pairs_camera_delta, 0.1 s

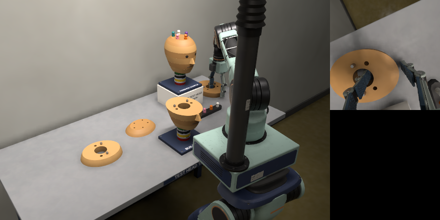R 283 -105 1809, 1 87 50, 51 43 -75, 86. Base. Camera 851, -1 -86 -50

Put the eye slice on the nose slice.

position x=+0 y=+0 z=+0 grip=-31 | base forward=+0 left=+0 turn_left=+0.0
